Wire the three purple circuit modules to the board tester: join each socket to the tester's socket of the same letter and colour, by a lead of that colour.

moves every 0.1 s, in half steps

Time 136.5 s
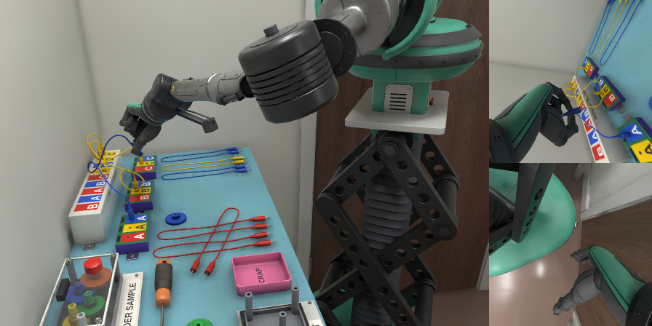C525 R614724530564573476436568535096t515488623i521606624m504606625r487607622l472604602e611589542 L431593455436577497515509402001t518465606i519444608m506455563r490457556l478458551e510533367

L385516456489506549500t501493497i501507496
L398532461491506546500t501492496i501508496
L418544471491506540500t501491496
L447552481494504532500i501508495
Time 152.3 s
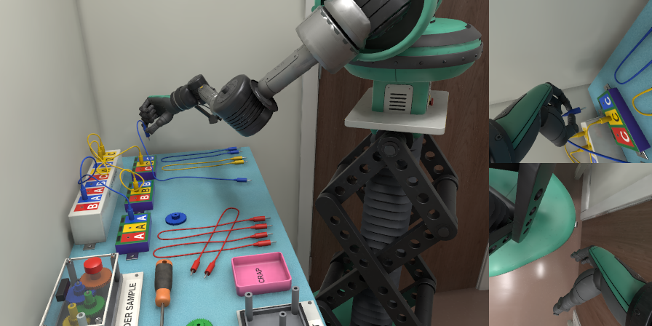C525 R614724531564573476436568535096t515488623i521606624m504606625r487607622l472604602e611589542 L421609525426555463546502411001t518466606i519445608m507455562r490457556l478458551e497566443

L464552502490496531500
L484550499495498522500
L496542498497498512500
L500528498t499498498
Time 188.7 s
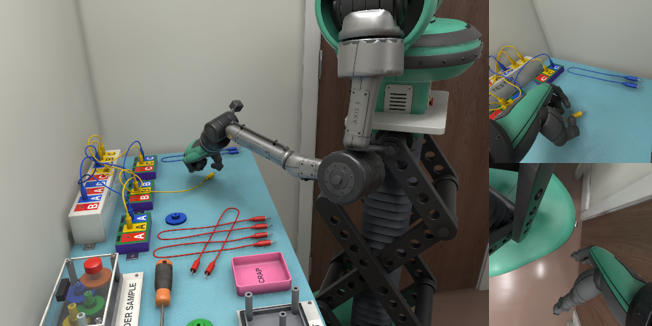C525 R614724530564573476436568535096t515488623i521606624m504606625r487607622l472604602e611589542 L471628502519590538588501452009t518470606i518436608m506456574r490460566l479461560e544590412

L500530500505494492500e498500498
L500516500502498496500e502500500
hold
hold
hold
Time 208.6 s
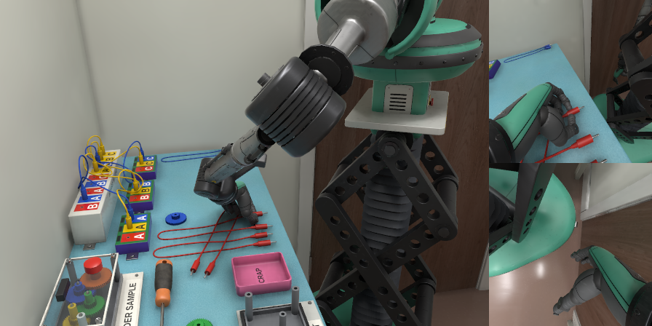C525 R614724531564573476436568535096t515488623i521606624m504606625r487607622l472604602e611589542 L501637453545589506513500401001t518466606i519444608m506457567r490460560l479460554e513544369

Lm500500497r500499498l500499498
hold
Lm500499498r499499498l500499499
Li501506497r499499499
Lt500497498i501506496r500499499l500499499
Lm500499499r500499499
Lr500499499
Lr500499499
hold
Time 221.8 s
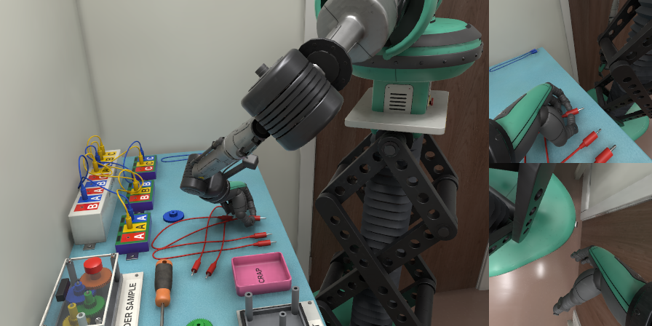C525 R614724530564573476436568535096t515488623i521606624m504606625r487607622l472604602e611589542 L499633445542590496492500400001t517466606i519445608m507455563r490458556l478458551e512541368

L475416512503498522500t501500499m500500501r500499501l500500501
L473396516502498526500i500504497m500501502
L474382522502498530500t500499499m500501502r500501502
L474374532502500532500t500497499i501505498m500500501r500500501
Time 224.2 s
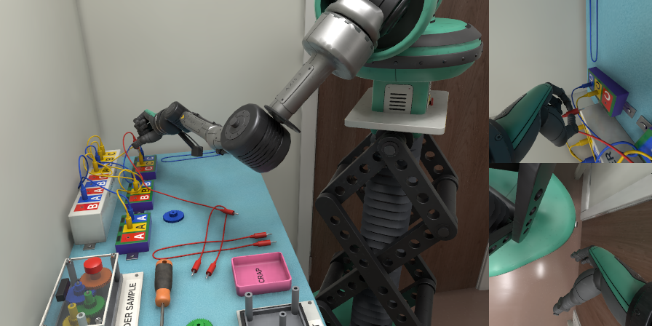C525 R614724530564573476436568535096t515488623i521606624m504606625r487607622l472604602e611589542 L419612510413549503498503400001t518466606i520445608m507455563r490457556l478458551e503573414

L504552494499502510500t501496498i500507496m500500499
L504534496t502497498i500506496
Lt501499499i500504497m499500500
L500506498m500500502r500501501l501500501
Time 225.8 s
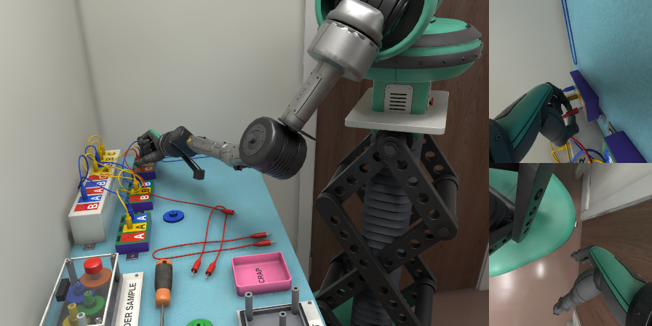C525 R614724531564573476436568535096t515488623i521606624m504606625r487607622l472604602e611589542 L419623508411545504497503400001t519466606i519445608m506456565r490458558l479459552e509578417

L500502500
hold
Li501505497l500500501
hold
Li501506497
Lt500498499m500499499r499499499l500499499
Lt500495498i502509495
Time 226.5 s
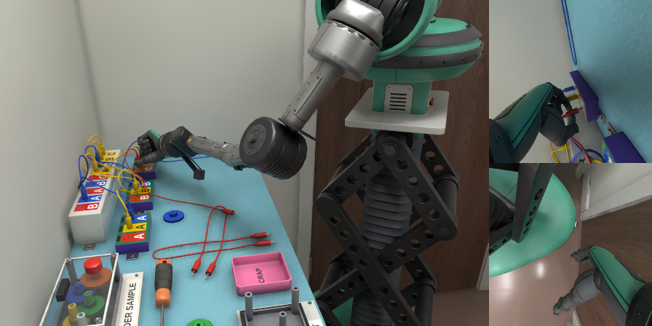C525 R614724531564573476436568535096t515488623i521606624m504606625r487607622l472604602e611589542 L419623508411545504497503400001t518466606i519445608m506456565r490458558l478459553e509578417

L502502500t501488493i503515490m500500501
L504504502t503480488i505521484m500500501
L502510502t503478487i505522482m500500499r500500499
L502516500t503477486i505524481
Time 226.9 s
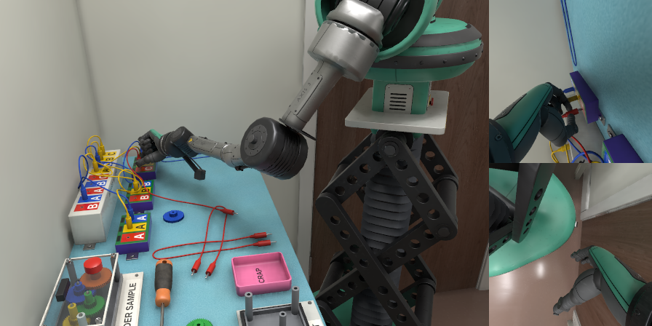C525 R614724531564573476436568535096t515488623i521606624m504606625r487607622l472604602e611589542 L420624509411545504497503400000t517466606i519445608m506455565r489457557l478458552e510579418

L502520498t504477486l500500499
L502522498r500499499
L502526496m500499499
L500528496
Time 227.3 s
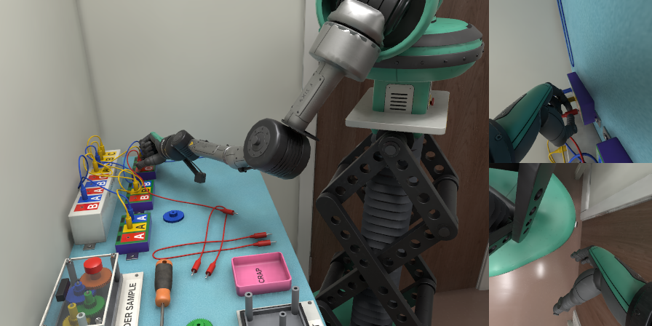C525 R614724530564573476436568535096t515488623i521606624m504606625r487607622l472604602e611589542 L420626509410544504497503400000t516465606i519445609m506455563r490457556l478458551e511580419

L500532496
L500530496
L500532494t505477485i505523481
hold
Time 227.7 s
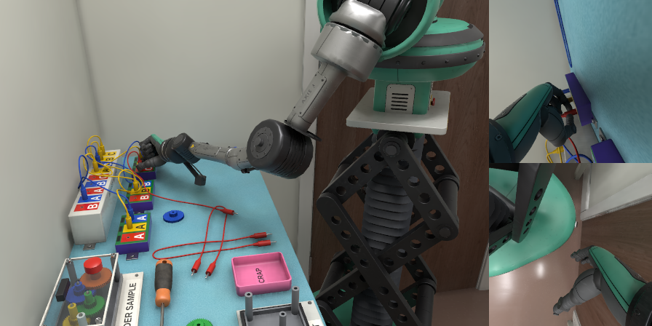C525 R614724530564573476436568536096t515488623i521606624m504606625r487607622l472604602e611589542 L420627509410544505497504400000t514465606i519445609m506454563r490457556l478458551e512580421

hold
L500528496
L500526496
L500518496
L500510498
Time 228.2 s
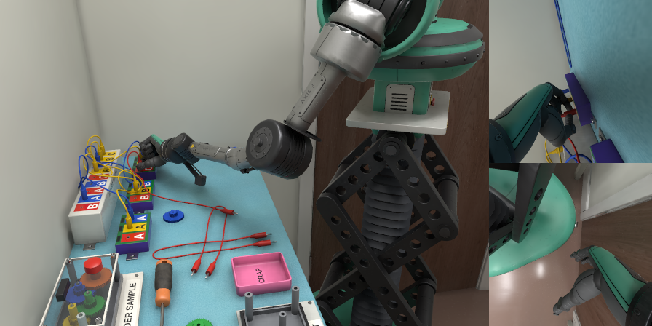C525 R614724530564573476436568536096t515488623i521606624m504606625r487607622l472604602e611589542 L420627509411544504497504400000t514464606i519445609m506454563r490457556l478458551e512580420

L500502500
L500498500
L500498500
L500498500
hold
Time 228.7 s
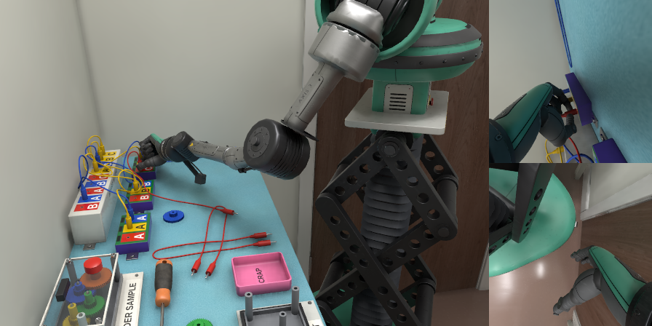C525 R614724531564573476436568535096t515488623i521606624m504606625r487607622l472604602e611589542 L420627509411545504497503400000t515465606i519445609m506454563r490457556l478458551e511580419

hold
hold
hold
L498496500
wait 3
L500498498t502488493i502513492
Lt499500500i500501500
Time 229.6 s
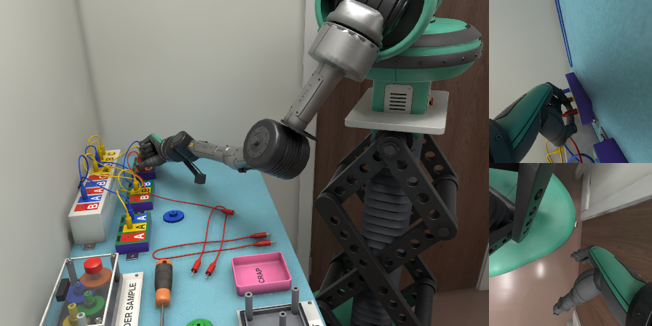C525 R614724531564573476436568535096t515488623i521606624m504606625r487607622l472604602e611589542 L420626509411545504497503400000t516465606i519445609m506454563r490457556l478458551e511580419

Lt500501500i500499500
Lt500502500i500498500
Lt500503500i500498499
Lt500503500
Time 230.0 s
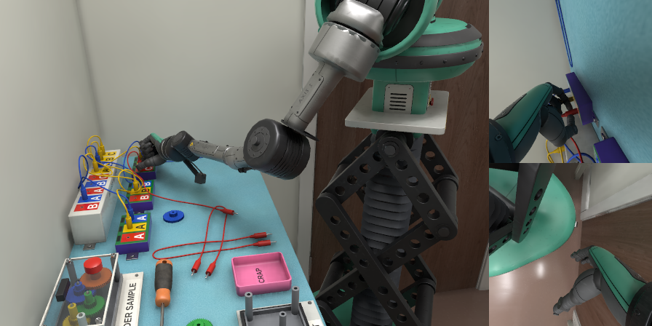C525 R614724531564573476436568535096t515488623i521606624m504606625r487607622l472604602e611589542 L420626509411545504497503400004t516467606i519442610m506454563r490457556l478458551e511580419

L500500500t501506501i499492499m500501504r500502503l501502502
Lt501503500i498492498m500502507r500501503l501502503
Lt501500500i498492499m500502507r500502506l501502506
Li498495499m500500506r500501504
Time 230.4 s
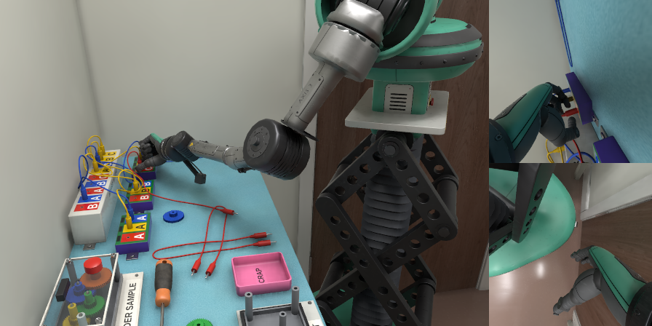C525 R614724530564573476436568535096t515488623i521606624m504606625r487607622l472604602e611589542 L420626508411545504497503400010t517471607i518435607m506457569r490458560l478461555e511580419

Li499497500m500500504r500500503
Lt501499500i499499500m500500503r500500502l500500502
L504498500i499501501r500500502
L512492499m500500501r500500502l500500502
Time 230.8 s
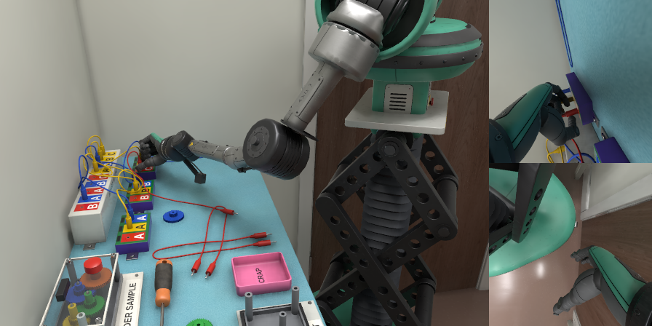C525 R614724531564573476436568535096t515488623i521606624m504606625r487607622l472604602e611589542 L420626509411545504497503400010t517470607i517433607m506457574r490459564l478461558e511580419

L524472498i500503501
L538444498i500503500r500501501l501500501
L538424498
L528418498r500501501
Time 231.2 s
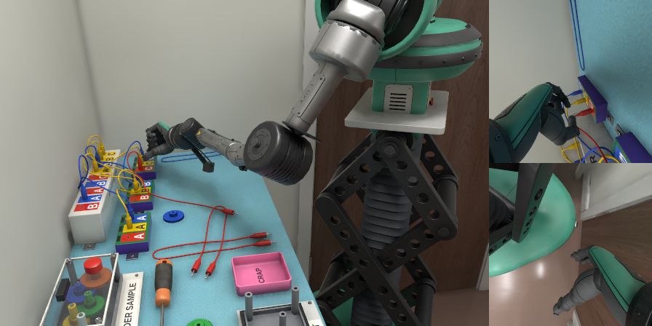C525 R614724531564573476436568535096t515488623i521606624m504606625r487607622l472604602e611589542 L427616508411545504497503400008t518469607i517436608m506457574r490460566l479461560e511578411

L514436499
L504470500
L500494500
hold
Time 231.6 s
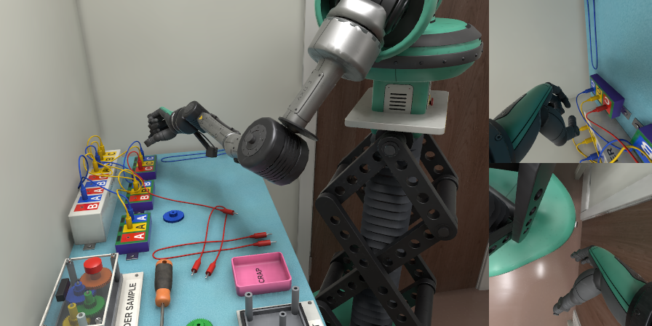C525 R614724531564573476436568535096t515488623i521606624m504606625r487607622l472604602e611589542 L429608508411545504497503400008t518469607i518436608m506457574r490460566l479461560e509576408

L500498500
Lt500501501i500499502
Lt500507508i498491511
Lt501522517i497476517
Lt499534515i498467512
Lt500531507i500474504
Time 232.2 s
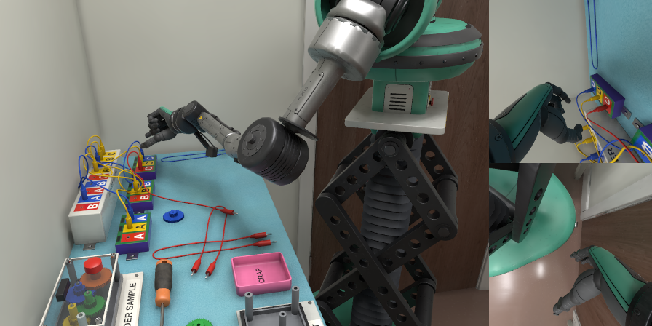C525 R614724531564573476436568535096t515488623i521606624m504606625r487607622l472604602e611589542 L429608508411545504497503400043t518492623i514410625m506457574r490460566l479461560e509576408

Lt498519500i501484498
Lt498509498
hold
hold
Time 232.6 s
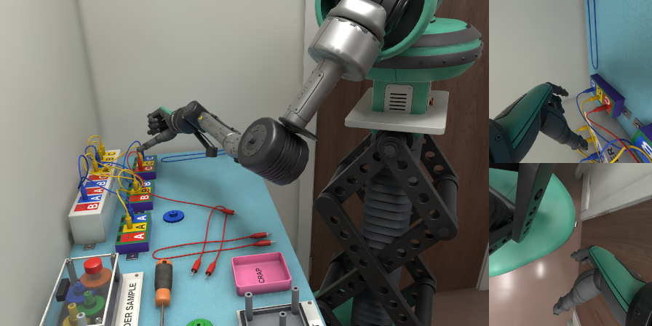C525 R614724531564573476436568535096t515488623i521606624m504606625r487607622l472604602e611589542 L429608508411545504497503400070t516511623i515395624m506457574r490460566l479461560e509576408

hold
hold
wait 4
L511490493498502498500t500491502i500509502
L521480481494506496500t500485502i500515502
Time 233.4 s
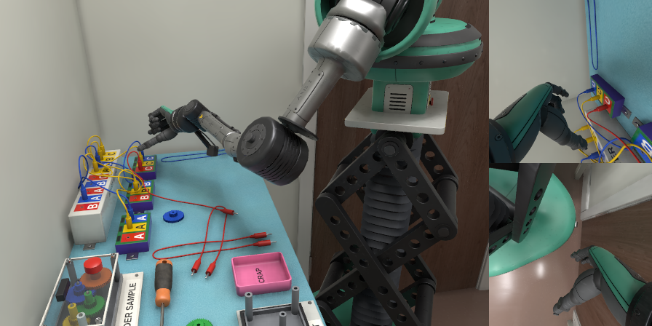C525 R614724531564573476436568535096t515488623i521606624m504606625r487607622l472604602e611589542 L429607508411545504496502400068t515510623i515397624m506457574r490460566l479461560e508575407

L530476464489512491500t500484501i500517501
L537478448483520487500t500488500i500512500
L543482431477528480500t500489500i500512500
L545488419474532476500t500487500i500513500
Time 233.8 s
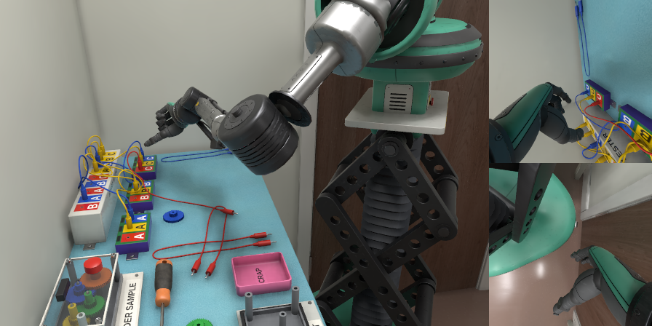C525 R614724531564573476436568535096t515488623i521606624m504606625r487607622l472604602e611589542 L438602496418556511480490403037t516489625i515419625m506457574r490460566l479461560e502562392

L546492409470534474500t500487500i500512500
L546494403468536472500t500490500i500512500
L545496401468536470500t500491500i500512500
L542500403468536470500t500491500i500505500
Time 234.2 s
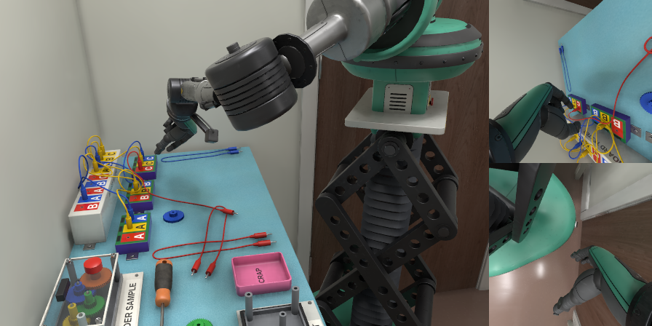C525 R614724531564573476436568535096t515488623i521606624m504606625r487607622l472604602e611589542 L449602476434573515453475415016t515476625i515434626m506457574r490460566l479461560e500539377

L542502405470538472500t500501500
L540504402470538472500t500490497i501512497m500500499r500500499l500500499
L540506402468538472500t500498500i500503500m500500501r500499500
L540510404468538470500t500491498i501507498m500499500r500500499
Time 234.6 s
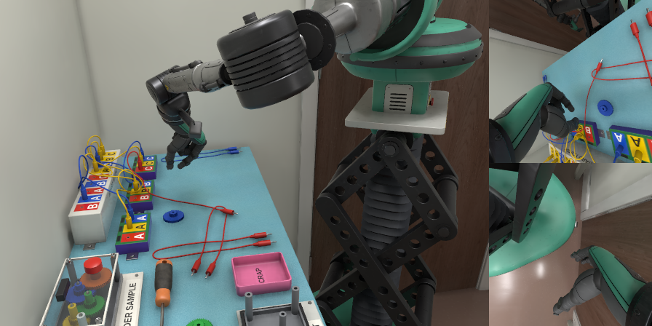C525 R614724530564573476436568535096t515488623i521606624m504606625r487607622l472604602e611589542 L459604455453587513428470438006t515470624i516440625m506457574r490460566l479461559e504530370

L538514404468538472500t502478493i503519492m500500497r500500498l500499498
L538516404468536472500t500501500i500499500m499500500r500500501l500500501
L538520404466536472500t501495498i501504499m500500499r500500499l500500499
L538524406466536472500t499509503i498489504m500500502r500500501l500500501
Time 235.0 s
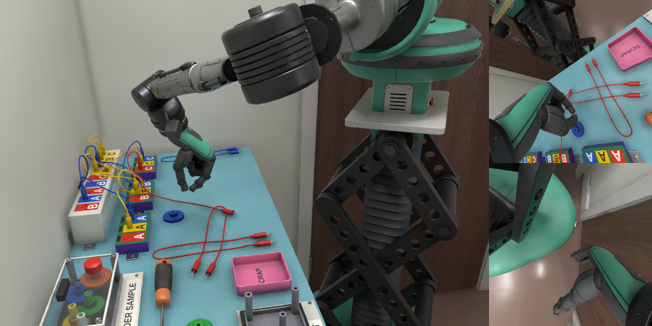C525 R614724530564573476436568535096t515488623i521606624m504606625r487607622l472604602e611589542 L468608435474596502409476466000t516461622i517447622m506456573r490460565l478461558e506528369

L536530408468538472500
L536536410468538474500
L531542418470534476500
L529546428472532476500
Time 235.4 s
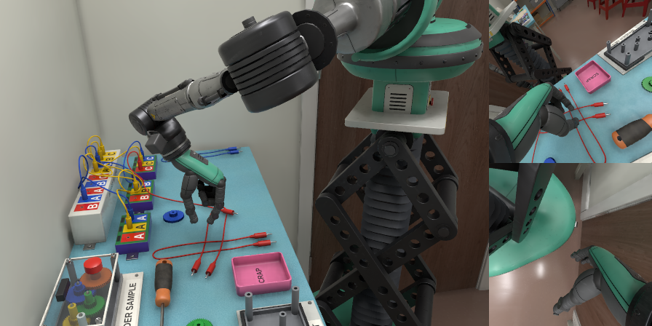C525 R614724531564573476436568535096t515488623i521606624m504606625r487607622l472604602e611589542 L475615417490598486401489494007t515469624i515438626m506456574r490460566l478461559e505531370

L522546447475526480500
L514544465479520485500
L507538480487514491500l501500500
L505530490492508495500
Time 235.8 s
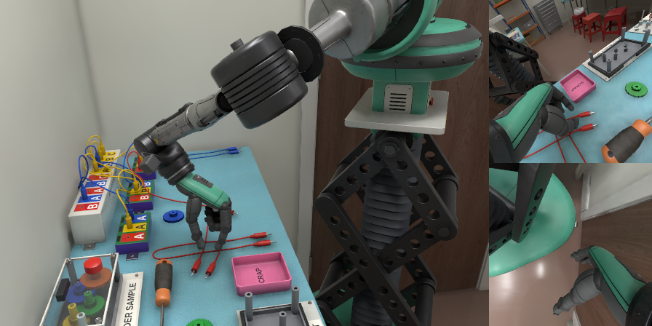C525 R614724531564573476436568535096t515488623i521606624m504606625r487607622l472604602e611589542 L479624410497597475400499508008t515470624i515438626m506456574r490460566l479461559e502537374

L502516496496504498500
hold
hold
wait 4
L500508494500504500500
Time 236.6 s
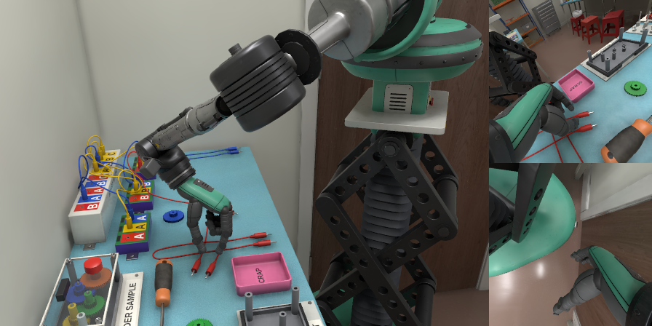C525 R614724531564573476436568535096t515488623i521606624m504606625r487607622l472604602e611589542 L479625409497596474400500509008t515470624i515438626m506456574r490460566l479461559e502538375

L503516486500512500500
L505524484500520500500
L505526484500524500500
L503524490500520500500
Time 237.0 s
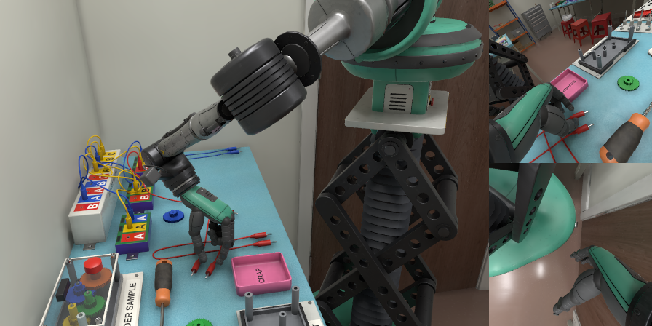C525 R614724531564573476436568535096t515488623i521606624m504606625r487607622l472604602e611589542 L479629407495596474402500519008t515470624i515438626m506456574r490460566l479461559e502539375

L502518496500514500500
hold
L500502500
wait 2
Lt500495500i501506500
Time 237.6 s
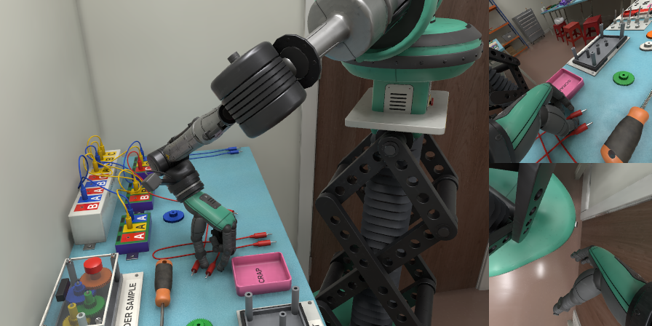C525 R614724531564573476436568535096t515488623i521606624m504606625r487607622l472604602e611589542 L479632406493596475404500528008t515470624i515438626m506456574r490460566l479461559e502540376

hold
Lt500494500i501507500
Lt500495500i501505500
Lt500496498i501505498m500500499
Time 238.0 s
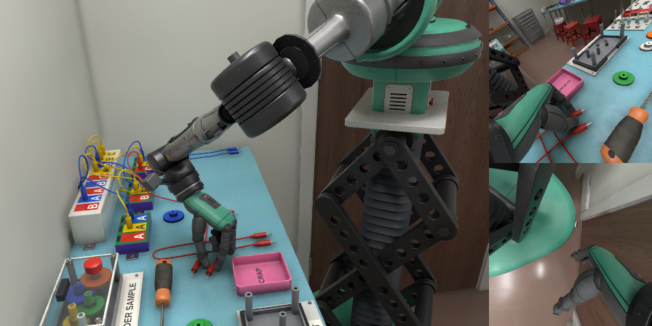C525 R614724531564573476436568535096t515488623i521606624m504606625r487607622l472604602e611589542 L479632406492596475404500528001t515466625i516443627m506456574r490460566l479461559e502540376

Lt500492497i501509496m500500497r500500497l500500498
Lt500491497i501509496
Lt501494498i501506498m500500497r500500497l501500497
Lt501495499i501504499m500500497r500500497
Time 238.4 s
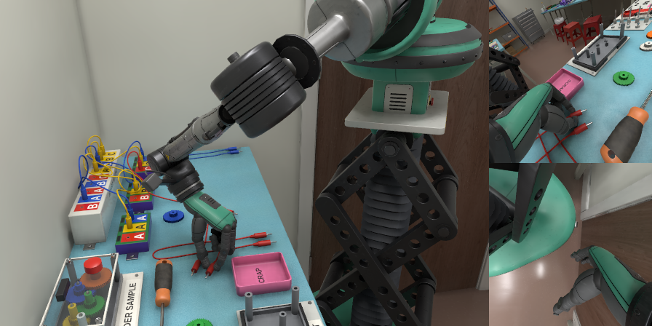C525 R614724530564573476436568535096t515488623i521606624m504606625r487607622l472604602e611589542 L479632406493596475404500528000t515466624i516444625m506456571r490460563l479461557e502540376

Lm500500497l500500498
Lm500500497r500499498l500499498
Ll500499499
hold
L500502500
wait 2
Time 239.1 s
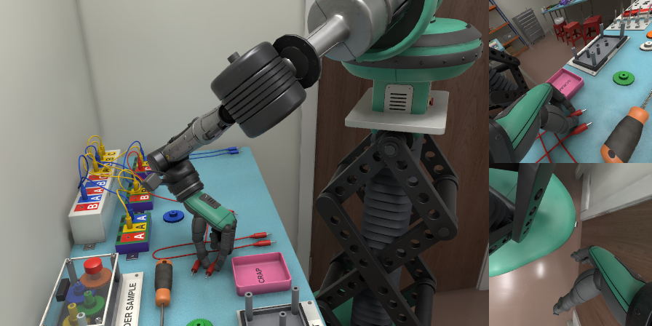C525 R614724531564573476436568535096t515488623i521606624m504606625r487607622l472604602e611589542 L479632406492596475404500528001t515465625i516443626m506456567r490459560l479460555e502541376

L500494502t500495498i500506498
L499486508t501494498i501507498r500499499l500500499
L501478522500496500500t501493498m500500499r500499498
L506474536500492500500t501496499i501504499
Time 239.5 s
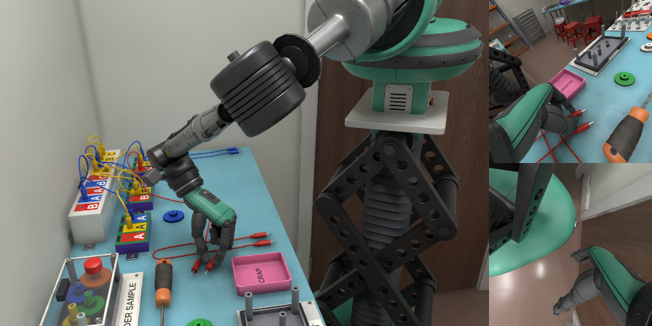C525 R614724530564573476436568535096t515488623i521606624m504606625r487607622l472604602e611589542 L479630408493596475404500527001t515465624i516444626m506456567r490458559l479460554e502540376

L517478551500482500500r499500500
L526484564500472500500m500500501r500500501l500500501
L534490568500466500500e489508515
L540494569500464498500
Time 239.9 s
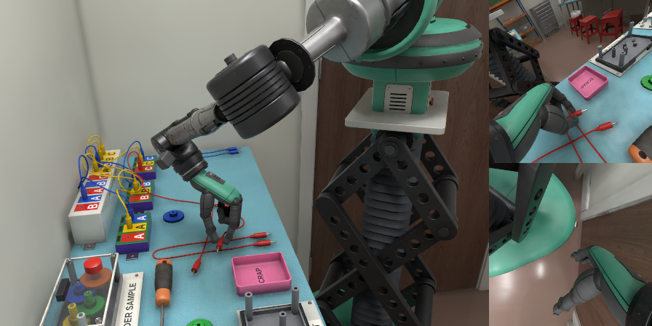C525 R614724531564573476436568535096t515488623i521606624m504606625r487607622l472604602e611589542 L484626420497596473400499509001t516466624i516443626m506456567r490458560l478460554e500542378

L546496569502464498500
L550500567502464500500
L550500565500462500500
L550502565500462500500t500494499i500506498
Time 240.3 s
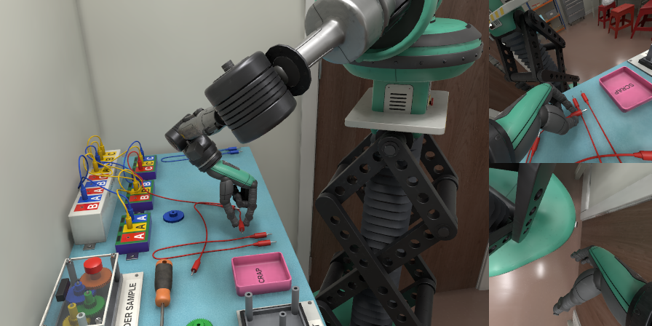C525 R614724531564573476436568535096t515488623i521606624m504606625r487607622l472604602e611589542 L495626435504596474402500482001t516466624i516443626m506456568r490458560l478460554e499544380

L548506561502464500500t501493498m500500499l501500499
L542510559502468500500i501507497m500500498r500500499
L533516548502472500500t501492497i501508497m500500497r499499498l500499498
L524522538502476500500t501493498
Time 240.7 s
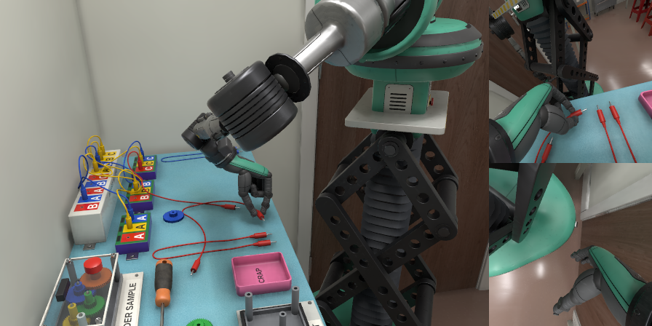C525 R614724531564573476436568535096t515488623i521606624m504606625r487607622l472604602e611589542 L504628447510596476408500460000t515465624i516444625m506456566r490458559l479459553e500548382

L515524523500484500500t501492498m500499498r500499498
L505520510500492500500t501495499i501505499r500500499
L502512502t501496499i501504499m500500501r500501501l501500501
Lm500501503r500501502l501501501
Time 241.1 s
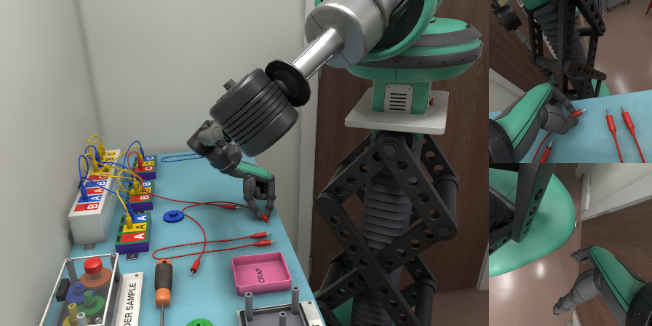C525 R614724531564573476436568535096t515488623i521606624m504606625r487607622l472604602e611589542 L506632450512596477412500453001t516465624i516443626m506455564r490458558l478459552e500550383

Lt500496499l501501502
Lr500500501
hold
hold
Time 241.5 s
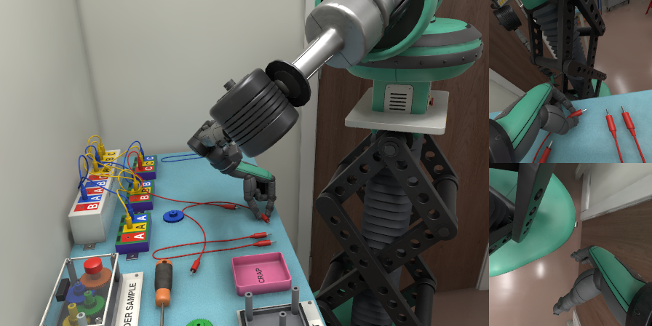C525 R614724531564573476436568535096t515488623i521606624m504606625r487607622l472604602e611589542 L506632450512597477412500453001t515466624i516444626m506456567r490458560l479460554e500550383

hold
hold
hold
Lt500498499i500502499
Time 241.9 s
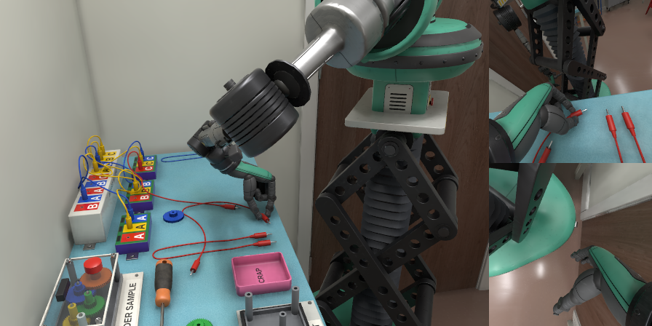C525 R614724531564573476436568535096t515488623i521606624m504606625r487607622l472604602e611589542 L506632450512597477412500453001t515466624i516444626m506456567r490458560l479460554e500550383

Lt501500500i500501500
Lt500501500i500499500
Lt500502500i500498500
Lt500502500i500498500
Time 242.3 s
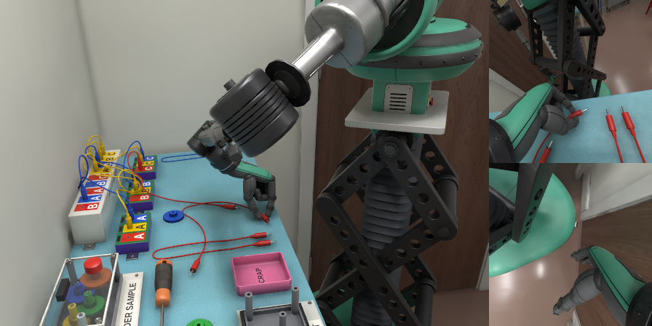C525 R614724531564573476436568535096t515488623i521606624m504606625r487607622l472604602e611589542 L506632450512597477412500453003t515467625i516442626m506456567r490458560l479460554e500550383

Lt500503500i500497500
Lt500502500i499496500m500500502r500500502l500500502
Lt499500500m500501504r500502503l500501503
Lt500499500r500501504l500502503
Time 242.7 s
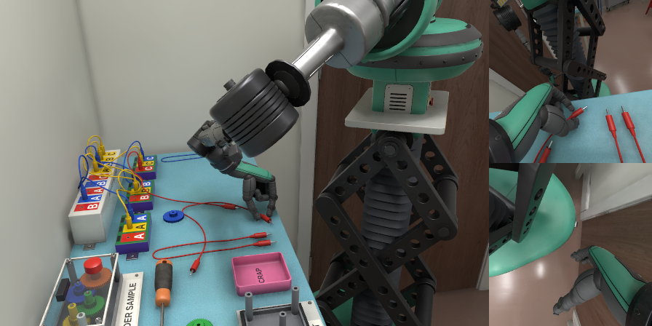C525 R614724531564573476436568535096t515488623i521606624m504606625r487607622l472604602e611589542 L506632450512597477412500453007t515470624i516438626m506456569r490459562l479460556e500550383

Lm500501503r500501503l500501503
L500498500m500500502r500500502
Lm500500502r500500502
L498494500m500500502
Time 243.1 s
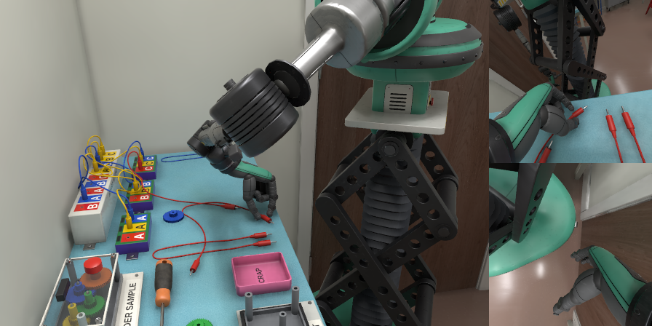C525 R614724531564573476436568535096t515488623i521606624m504606625r487607622l472604602e611589542 L506632450512597477412500453007t515469624i515438626m507457572r490460565l478461559e500550383

L500486500m500499502
L500474500
L500464500
L500462500
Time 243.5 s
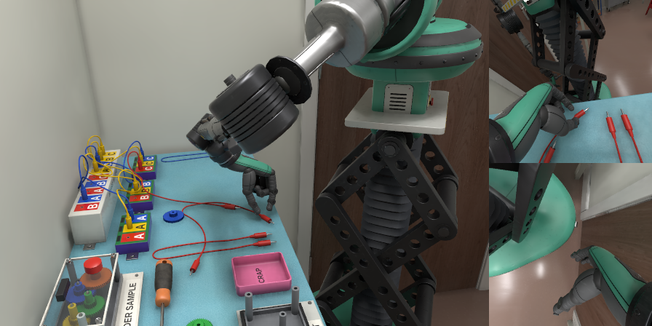C525 R614724531564573476436568535096t515488623i521606624m504606625r487607622l472604602e611589542 L506628450512597477412500453007t515469624i515438626m507456574r490460566l478461559e500548382

L500466500e495480492
L500476500
hold
L500498500
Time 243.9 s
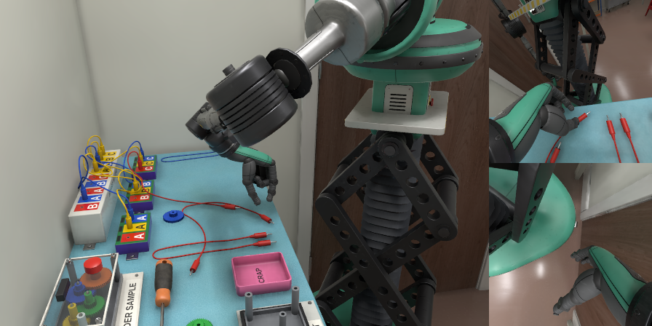C525 R614724531564573476436568535096t515488623i521606624m504606625r487607622l472604602e611589542 L506622450512597477412500453007t515469624i515438626m507456574r490460566l478461559e500545380

hold
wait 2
Lt500501500i500498500
Lt500510502i499487502
Lt500525502i499472501
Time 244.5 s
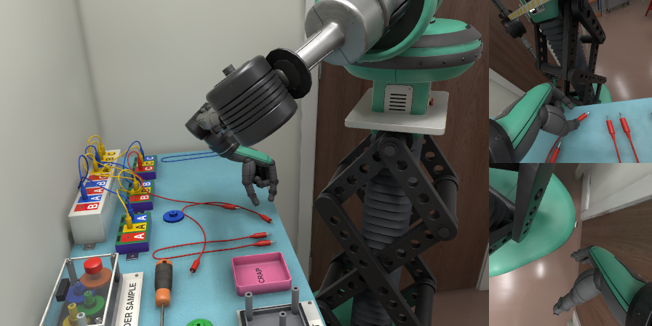C525 R614724531564573476436568535096t515488623i521606624m504606625r487607622l472604602e611589542 L506622450512597477412500453018t515475626i515429627m507456575r490460566l478461559e500545380

Lt500536499i500464498
Lt500532497i501471496
hold
Lt500508498
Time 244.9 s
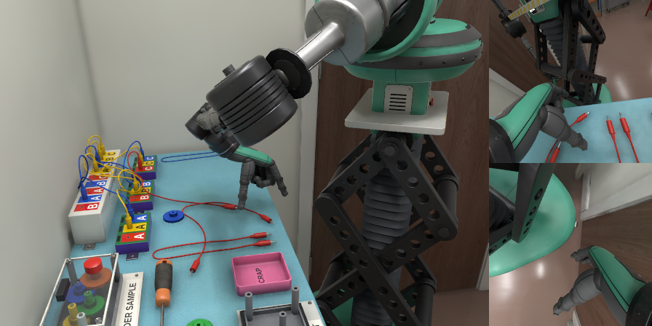C525 R614724531564573476436568535096t515488623i521606624m504606625r487607622l472604602e611589542 L506622450512597477412500453070t515511623i515395624m507456575r490460566l478461559e500545380

hold
hold
L498482496500498500500t500491501i500505501
L495466492500494498500t500489502i499511502
L491464485502482496500t500488501i500512501
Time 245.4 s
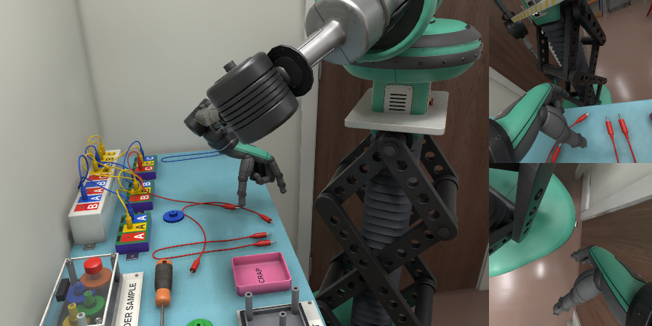C525 R614724530564573476436568535096t515488623i521606624m504606625r487607622l472604602e611589542 L505620450512597477412500452064t515507624i515398625m507456575r490460566l478461559e500543379

L489472481503470492500t500496500i500506500
L487482479503460490500t500497500i500504500
L485490477503454488500t500497499i500504499
L484498473505450488500t500499500i500503500
